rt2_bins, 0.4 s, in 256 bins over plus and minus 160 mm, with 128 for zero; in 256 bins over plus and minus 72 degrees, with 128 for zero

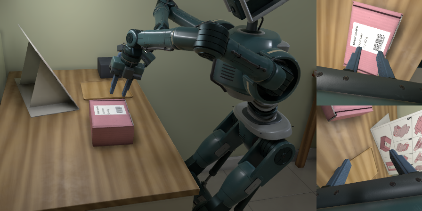R 461 -196 973, 71 -3 -70, 70 -3 71, 88. L 523 2 954, 27 -12 -96, -96 0 -27, 35. Base. Camera 728 1129 1464, -27 -86 -44, -96 27 7

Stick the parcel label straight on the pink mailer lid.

0 128 128 128 128 128 128 50 130 139 152 128 128 128 50 128 128 128
